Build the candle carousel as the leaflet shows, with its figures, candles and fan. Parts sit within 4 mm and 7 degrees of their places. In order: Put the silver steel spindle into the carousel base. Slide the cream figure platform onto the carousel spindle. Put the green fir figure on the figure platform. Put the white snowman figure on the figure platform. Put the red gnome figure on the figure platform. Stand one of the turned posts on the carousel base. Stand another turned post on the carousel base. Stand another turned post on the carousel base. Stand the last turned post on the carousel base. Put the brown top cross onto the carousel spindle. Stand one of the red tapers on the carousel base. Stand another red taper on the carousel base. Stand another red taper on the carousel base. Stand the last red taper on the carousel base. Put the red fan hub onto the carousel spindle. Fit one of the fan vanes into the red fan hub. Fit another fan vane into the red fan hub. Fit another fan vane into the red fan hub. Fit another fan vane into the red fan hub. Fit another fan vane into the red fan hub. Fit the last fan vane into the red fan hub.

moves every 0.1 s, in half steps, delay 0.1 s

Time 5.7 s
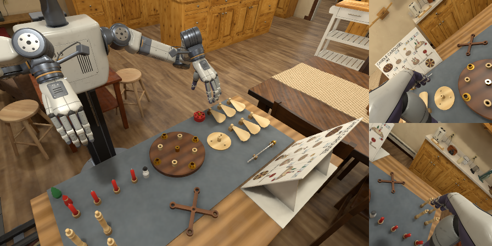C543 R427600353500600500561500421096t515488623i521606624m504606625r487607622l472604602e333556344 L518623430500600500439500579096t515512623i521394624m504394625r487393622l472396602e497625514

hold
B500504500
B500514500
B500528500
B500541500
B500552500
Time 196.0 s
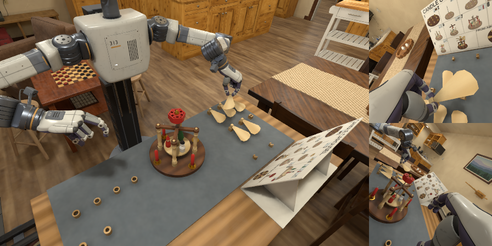C543 R431613356540591507590459516070t515504624i524589625m507589626r490540566l479539560e324594391 L552633448502600504402501521000t515464624i516442625m506456563r490458556l478458551e550608529

L441450479498540502500e507464494
L443450479498540500500e503472487
L441450479498540502500e503480483
L441450479498540502500
L441450481498540502500
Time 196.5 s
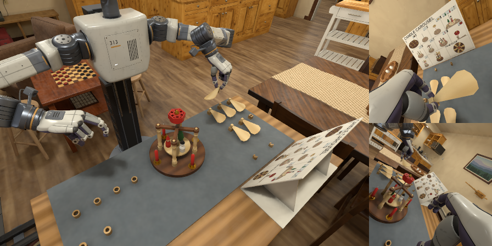C543 R431613356540591507590459516070t515504624i524589625m507589626r490540566l479539560e324594391 L536620443502600502416501554000t515464624i516442625m506456563r490458556l478458551e551600526

L443450479498538502500
L441450479498538502500
L441450479498540502500
L441452479498540500500
L443456479498538500500
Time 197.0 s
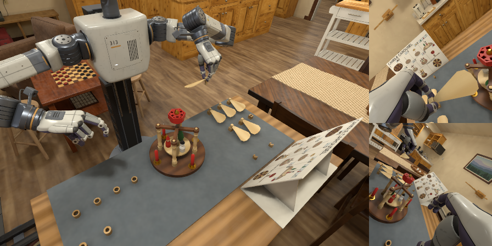C543 R431613356540591507590459516070t515504624i524589625m507589626r490540566l479539560e324594391 L520607437501600500441501581000t515464624i516442625m506456563r490458556l478458551e551595518

L445464472498538502500
L448478466498540502500
L452494457498540502500
L455508448498540502500
L458520443498538502500
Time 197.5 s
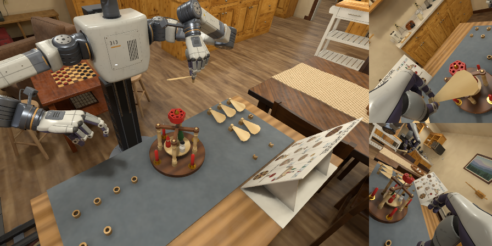C543 R431613356540591507590459516070t515504624i524589625m507589626r490540566l479539560e324594391 L506601429500600499473501596000t515464624i516442625m506456563r490458556l478458551e549593507

L459526439496538503500e485520458
L459528437496538503500e486520460
L459530437498540500500
L459528439498540500500
L459528439496538503500
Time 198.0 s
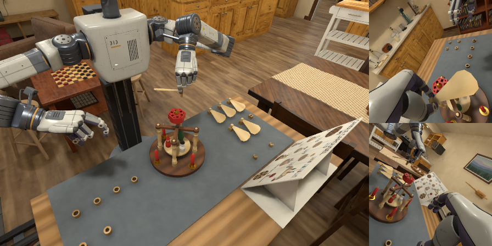C543 R431613356540591507590459516070t515504624i524589625m507589626r490540566l479539560e324594391 L495608412498600498509502600000t515464624i516442625m506456563r490458556l478458551e546598495

L462526444496536503500
L470522455498530500500
L481514469498518500500
L491504487498508500500
L498500498
